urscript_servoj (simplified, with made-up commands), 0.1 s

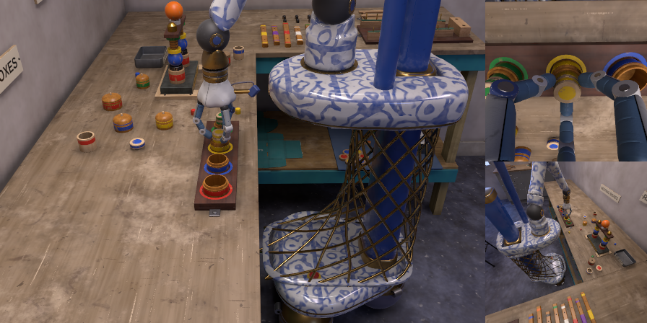R joints -59 33 -22 121 25 31 -42, 358 250 901, -1 0 -100, 50 87 0, 32, tips 0 -23 145, 21 13 146, -20 13 145. Torso joints 590. Base. Camera 261 1313 1517, 3 -83 -55, -100 -2 -2
servoj([-1.0264, 0.5781, -0.3916, 2.1076, 0.4333, 0.5365, -0.7309])
rq_move(197)
set_thumb([0.000, -0.023, 0.145])
set_index([0.021, 0.013, 0.146])
set_middle([-0.020, 0.013, 0.145])
set_torso([0.590])
set_base([0.000, 0.000, 0.0000])

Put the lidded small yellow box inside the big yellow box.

servoj([-1.0266, 0.5792, -0.3915, 2.1070, 0.4335, 0.5365, -0.7306])
rq_move(178)
set_thumb([0.000, -0.030, 0.146])
set_index([0.026, 0.016, 0.147])
set_middle([-0.026, 0.016, 0.146])
set_base([0.000, 0.000, -0.0002])
